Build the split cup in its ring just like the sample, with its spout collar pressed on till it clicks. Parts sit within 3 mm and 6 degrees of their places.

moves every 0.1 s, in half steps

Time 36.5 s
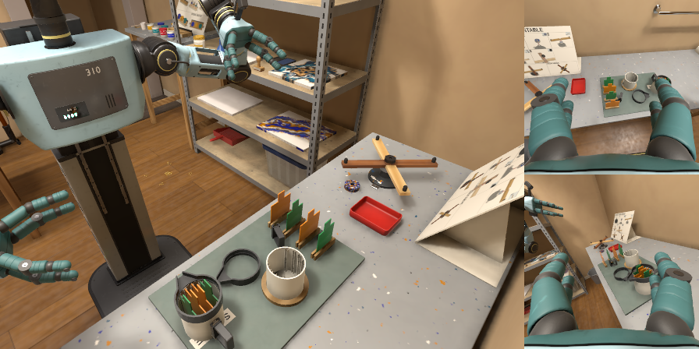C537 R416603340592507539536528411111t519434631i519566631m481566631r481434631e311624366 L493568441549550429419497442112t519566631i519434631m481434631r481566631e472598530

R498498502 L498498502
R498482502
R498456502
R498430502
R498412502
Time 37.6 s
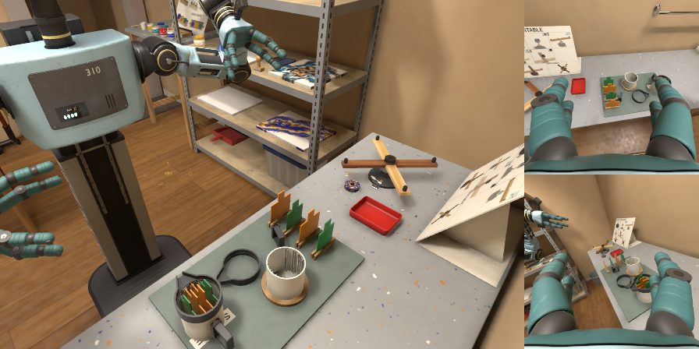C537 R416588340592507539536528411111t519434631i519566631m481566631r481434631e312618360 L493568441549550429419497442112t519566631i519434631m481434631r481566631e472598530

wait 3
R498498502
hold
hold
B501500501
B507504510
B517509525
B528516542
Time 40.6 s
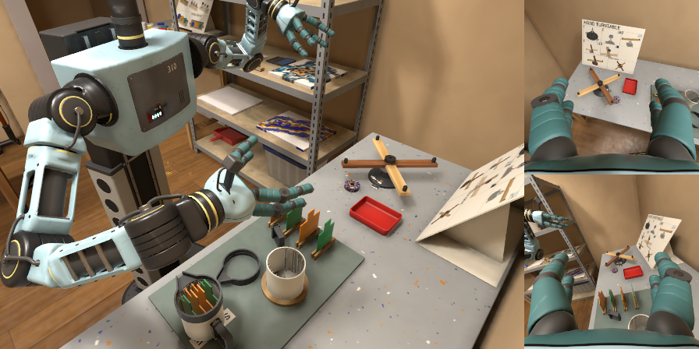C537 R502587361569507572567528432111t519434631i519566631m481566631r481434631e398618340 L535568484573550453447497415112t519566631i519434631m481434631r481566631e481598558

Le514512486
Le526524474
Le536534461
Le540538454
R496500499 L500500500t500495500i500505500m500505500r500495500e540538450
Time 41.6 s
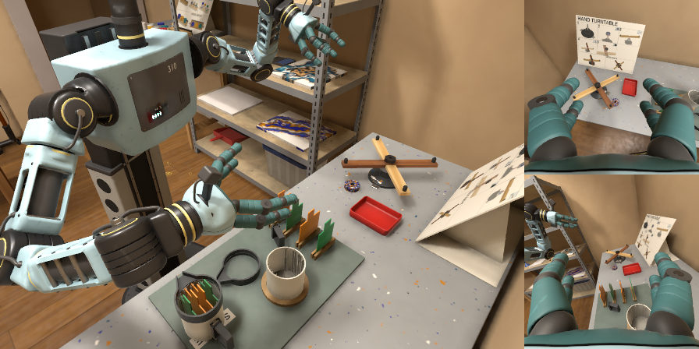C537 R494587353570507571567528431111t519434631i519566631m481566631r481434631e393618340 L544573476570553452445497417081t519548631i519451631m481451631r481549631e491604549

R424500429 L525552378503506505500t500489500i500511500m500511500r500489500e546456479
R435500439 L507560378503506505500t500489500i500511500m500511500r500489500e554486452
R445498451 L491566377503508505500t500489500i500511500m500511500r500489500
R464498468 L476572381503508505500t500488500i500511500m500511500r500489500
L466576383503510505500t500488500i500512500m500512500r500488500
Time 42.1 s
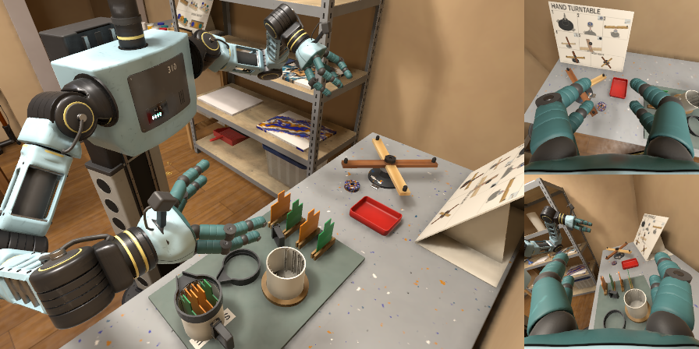C537 R483587342570507571567528431111t519434631i519566631m481566631r481434631e386617340 L544586451566558451442498419048t519530631i519466632m481466632r481534632e501600540

R491498495 L454580390503510505500t500494500i500512500m500512500r500488500
L448582395505510505500t500495500i500506500m500506500r500494500
L447582397505510505500t500499499
L454580394505510505500t500493498i500508498m500508498r500492498
L467576388505508507500t500499500i500503500m500503500r500497500
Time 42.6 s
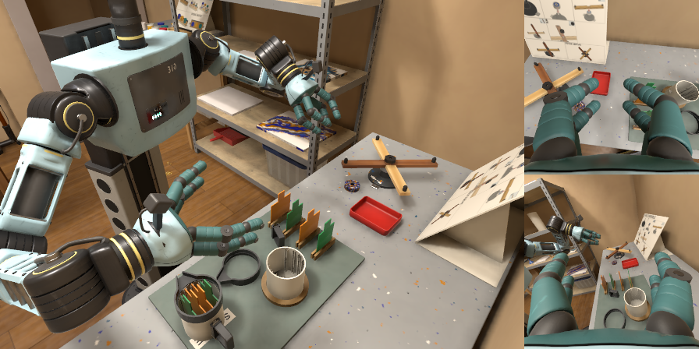C537 R482587342570507572567528432111t519434631i519566631m481566631r481434631e386617340 L536603429561562450437499422029t519522630i519477631m481477631r481523631e506609523

L480572381505508507500t500496499i500508498m500508498r500492498e508528400
L489568377505508507500t500502501i500499500m500499500r500501500e506520398
L493566375505510505500e502514399
L493566375505510505500e495512400
L495566378505510505500e491508401
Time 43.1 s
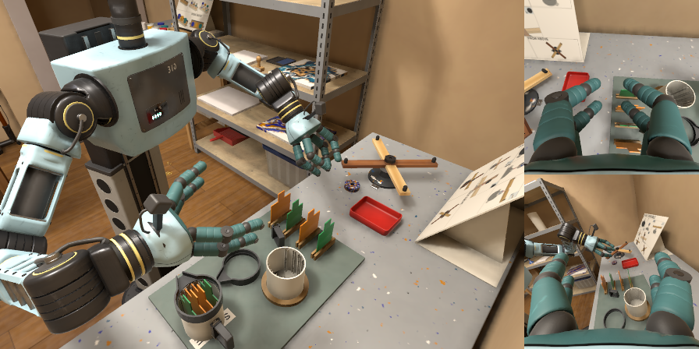C537 R482587342570507572567528432111t519434631i519566631m481566631r481434631e386617340 L534617404555567450433500426029t519523631i519478631m481478631r481522631e507614502

L495564388505508505500e488506409
L497562402505508505500e486504423
L497560431
L498558459502506502500
L499546484
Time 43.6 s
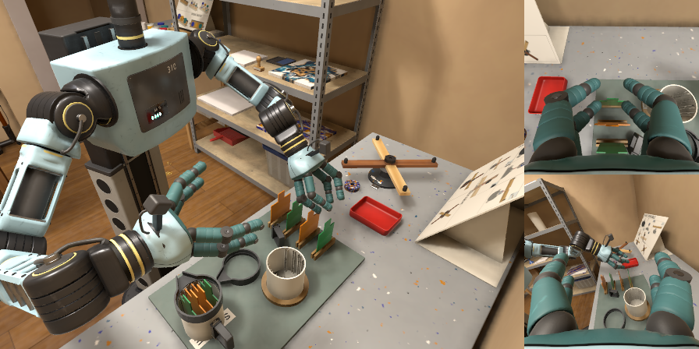C537 R482587342570507572567528432111t519434631i519566631m481566631r481434631e386616340 L534630387551570450430501429030t519523631i519477631m481477631r481523631e504615487

L499530496
hold
hold
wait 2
L499500504
hold
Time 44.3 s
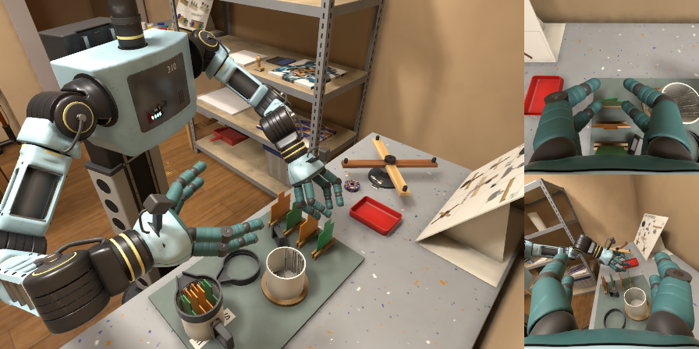C537 R482587342569507572568528432111t519434631i519566631m481566631r481434631e386617340 L534632386550570450429500430030t519523631i519477631m481477631r481523631e503617487

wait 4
R499498506 L499498504
L499496506
hold
R499498504
hold
hold
L507508495
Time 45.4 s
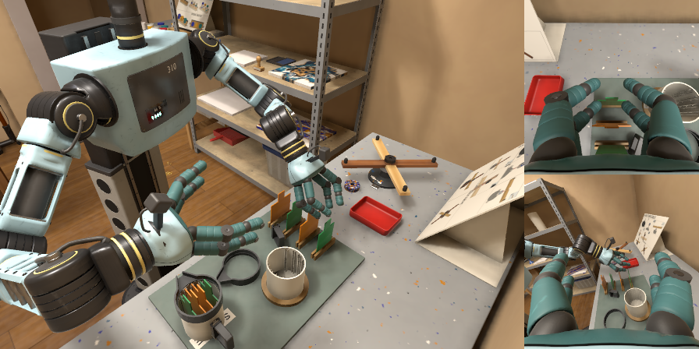C537 R482587342569507572568528432111t519434631i519566631m481566631r481434631e386617340 L534632387550570450429500430030t519523631i519477631m481477631r481523631e503617488

L512518488
L515528484
L514532488
L509532493
L504530499498500500500
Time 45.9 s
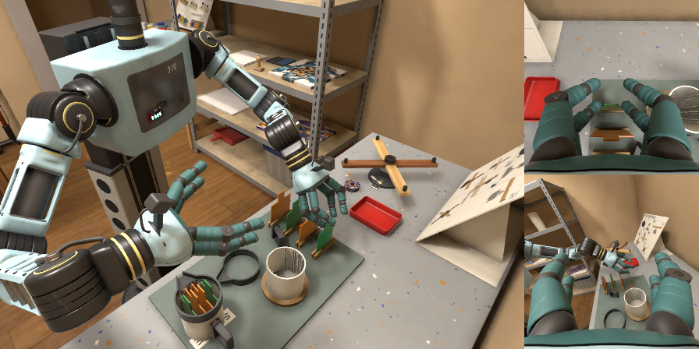C537 R482587342570507572567528432111t519434631i519566631m481566631r481434631e386617340 L536637384550570450429500429030t519523631i519477631m481477631r481523631e502617486

L500522502
hold
hold
L500502502
hold
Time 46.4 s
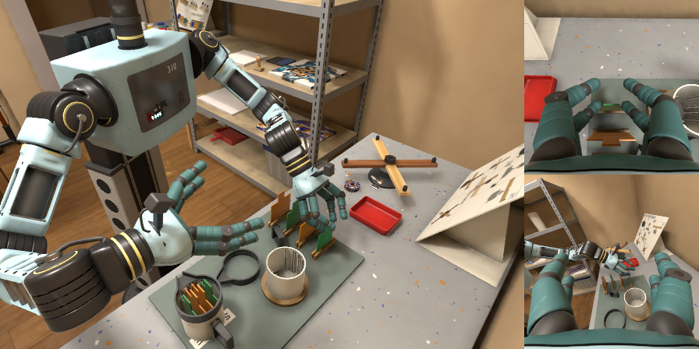C537 R482587342569507572568528432111t519434631i519566631m481566631r481434631e386617340 L536640384550570449429500429030t519523631i519477631m481477631r481523631e502619486

hold
hold
Lt500495500i500504500m500504500r500496500
hold
Lt500495500i500504500m500504500r500496500
Lt500499499i500501500m500501500r500499500
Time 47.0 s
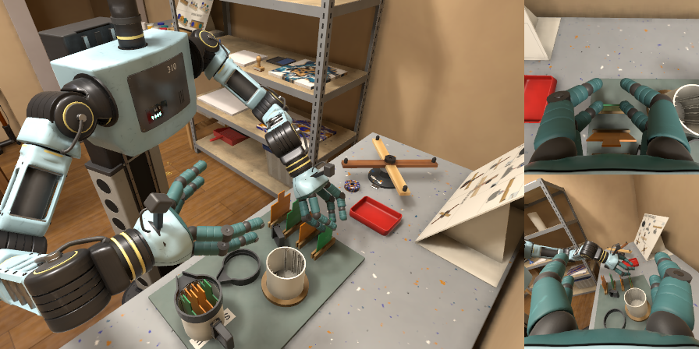C537 R482587342569507572568528432111t519434631i519566631m481566631r481434631e386617340 L536641384550570449429500429021t519518631i519481631m481481631r481519631e502619486

Lt500493497i500509497m500509497r500491497
Lt500486495i500520492m500521492r500479492
Lt500480491i500529485m500531484r500469484
Li500524486m500531483r500469483
L499496504t500510504i500488506m500501501r500499501
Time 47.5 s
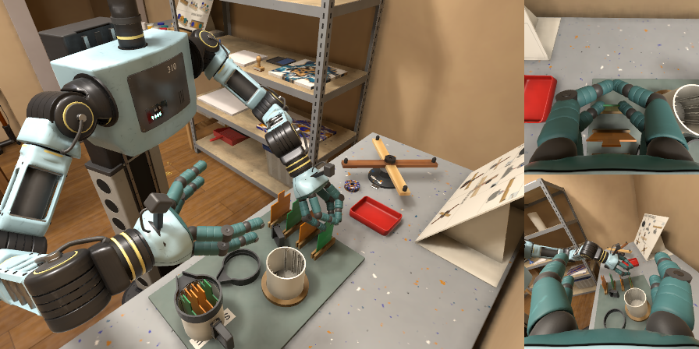C537 R482587342569507572568528432111t519434631i519566631m481566631r481434631e386617340 L536641384550570449429500429000t519507627i519496625m481483630r481517630e502619486

L499490504i500487506
L499478504t500510504e509488497
L497462504e513482494
L498444502t500501501m500503500r500497500
L496422497i500499500m500504499r500496499
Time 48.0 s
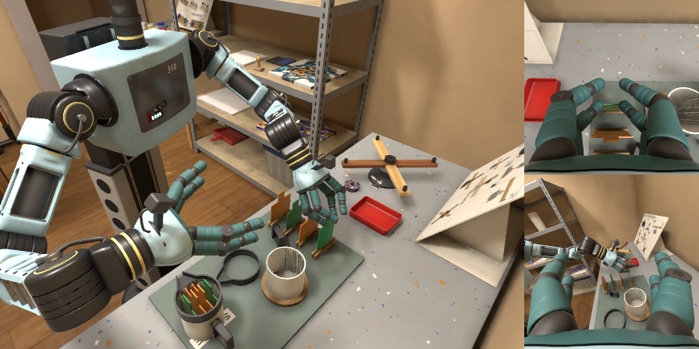C537 R482587342569507572568528432111t519434631i519566631m481566631r481434631e386617340 L536634384551570449429500429018t519517631i519484631m481481632r481519632e503617486

L491408491t500499500
L476406470m500505499r500495499
L457416449e499456429
L441434426m500505499r500495499e487456413
L432450415m500506498r500494498e476456405
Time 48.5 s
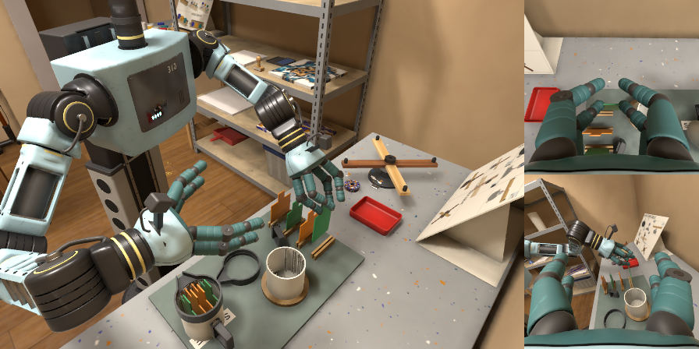C537 R482587342570507572567528432111t519434631i519566631m481566631r481434631e386617340 L531619377550570449429500429017t519516631i519483631m481482632r481518632e504609475

L427462410500500500500e466460406
L427468412e460460409
L432474418m500507498r500494498
L442484428500502500500r500493498
L457506449
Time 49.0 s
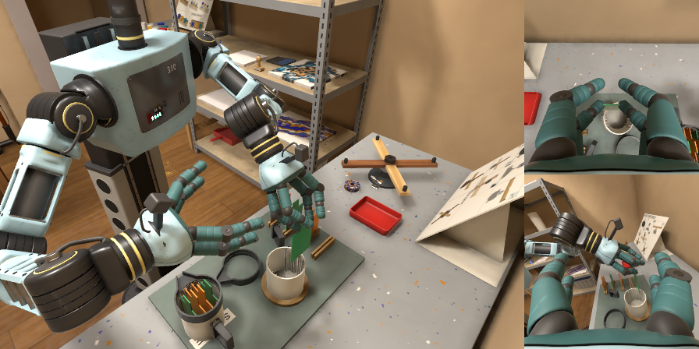C537 R482587342569507572568528432111t519434631i519566631m481566631r481434631e386617340 L517613357550571450429500429017t519516631i519483631m481482632r481518632e497601458

L474526472m500507497r500493497
L487528490m500508497r500492497
L496520499
hold
L500504502m500508497r500492497
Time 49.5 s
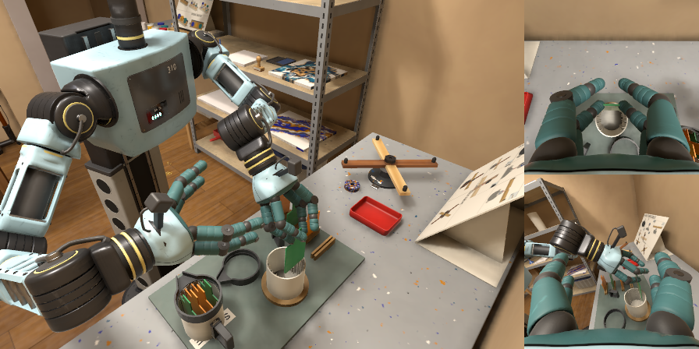C537 R482587342569507572568528432111t519434631i519566631m481566631r481434631e386617340 L515617354550571450429500430017t519516631i519483631m481482631r481518631e494602455

Lm500509497r500491497
hold
hold
hold
L497502504498500500500m500510497r500490497
L497508504
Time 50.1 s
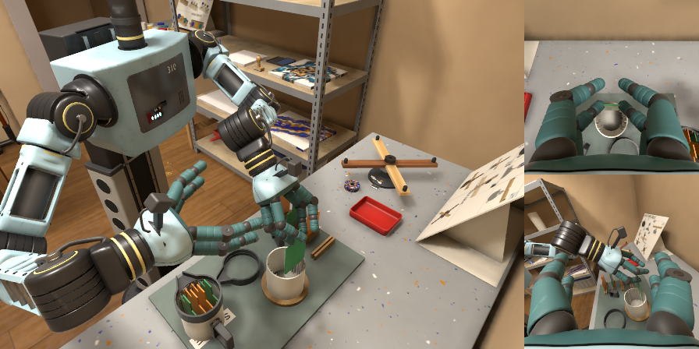C537 R482587342569507572568528432111t519434631i519566631m481566631r481434631e386617340 L515618354550570449429500430017t519516631i519483631m481482631r481518631e493602455

L498512502496500497500
L498514502
L498514502m500511496r500489496
L497514504
L499514504
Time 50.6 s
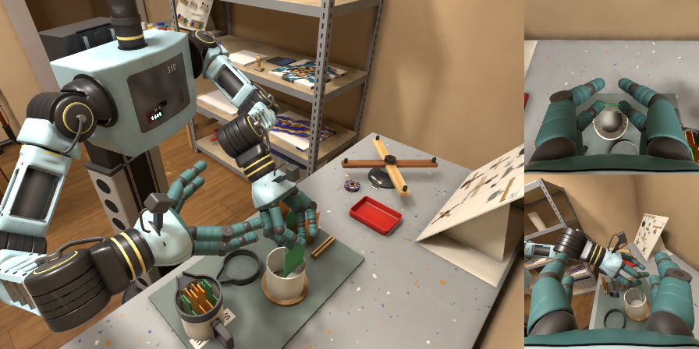C537 R482587342569507572568528432111t519434631i519566631m481566631r481434631e386617340 L514621354551569448429500430017t519516631i519483631m481482631r481518631e493604456

L499512504
L499508504m500512496
Lr500488496
hold
hold
L500514502m500513496
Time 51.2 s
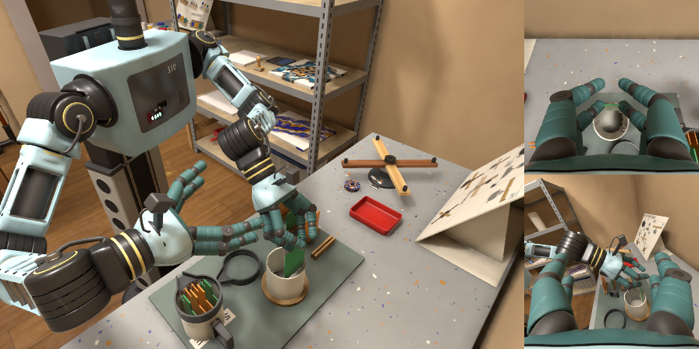C537 R482587342569507572568528432111t519434631i519566631m481566631r481434631e386617340 L514622354551569448429500430017t519516631i519483631m481482631r481518631e493605456

L500530502r500487496
L499548504500502500500e497516508
L497556504e496518510
L497560504e496518510
L497558504m500514495
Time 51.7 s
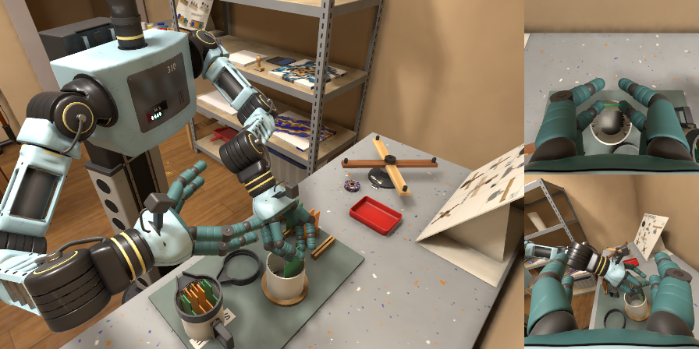C537 R482587342569507572568528432111t519434631i519566631m481566631r481434631e386617340 L514631354550569448428500430017t519516631i519483631m481482631r481518631e492608458

L499552504r500486495
L499544504t500506500i500494500m500508496r500492496
L500530502t500512500i500488500m500500497r500500497
L500518502m500498497r500503497
Lt500507500m500496498r500504498
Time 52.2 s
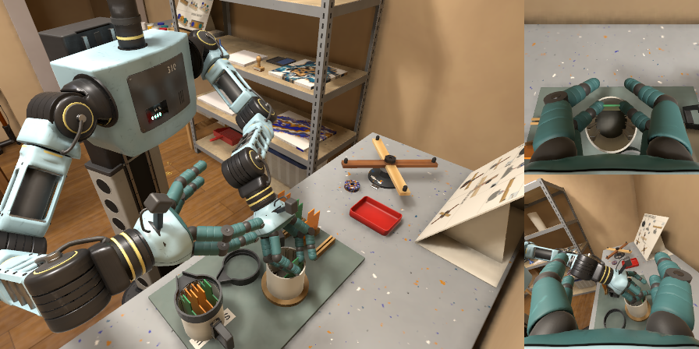C537 R482587342569507572568528432111t519434631i519566631m481566631r481434631e386617340 L515640354550569448428500430036t519526631i519475631m481481630r481519630e491611459

L497502504498500500500m500495499r500505499
Lm500493501r500507501
Lm500493502r500507502
hold
hold
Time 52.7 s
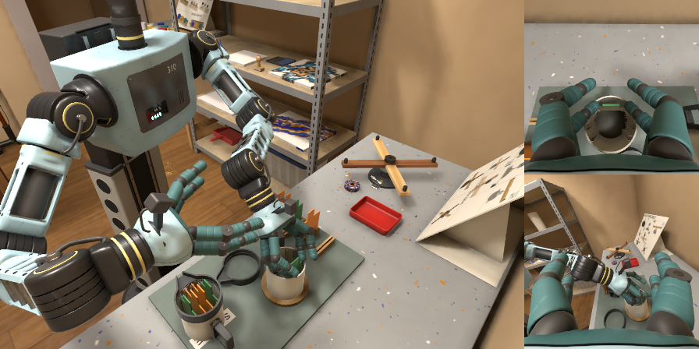C537 R482587342569507572568528432111t519434631i519566631m481566631r481434631e386617340 L514640354550569448428499430041t519529631i519471631m481473630r481527630e491612459

L501472508m500498501
L503450519
L511444548e532496531
L520456582502500502500t500495500i500505500m500505500r500496500e543506559
L528472608e548518582
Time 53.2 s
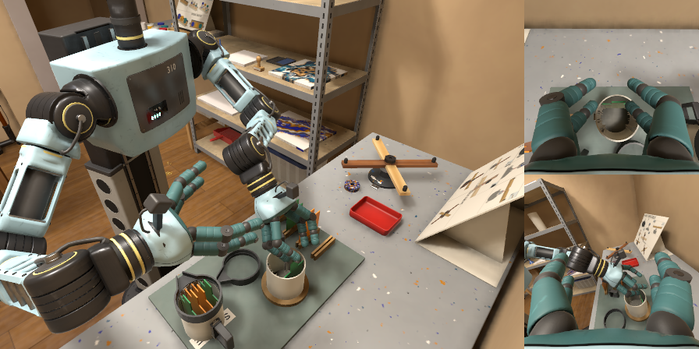C537 R482587342569507572568528432111t519434631i519566631m481566631r481434631e386617340 L516633360550569447428499431040t519528631i519472631m481472631r481528631e495612464

L530484622504498503500m500505500r500496500e546522596
L529492624t500496499i500505499m500506499r500495499
L530494622504498501500t500490497i500514496m500514496r500486496
L527496613504498501500t500499500i500501500m500501500r500499500
L524498603t500503501i500497501m500497501
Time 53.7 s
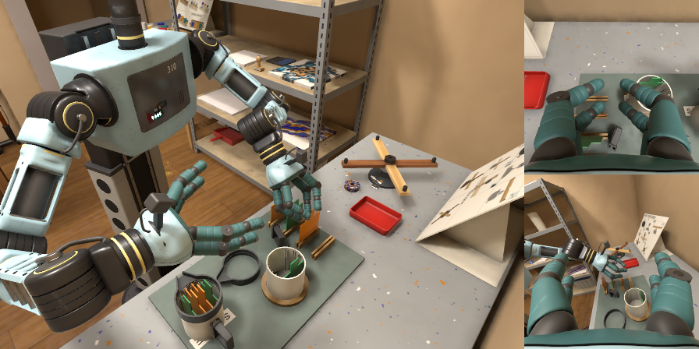C537 R482587342569507572568528432111t519434631i519566631m481566631r481434631e386617340 L521630384550570448428499430019t519518630i519483629m481483629r481517629e503616484

L519504584r500506502e513504571
L514510563504498503500
L510512540
L505510521
L501506508
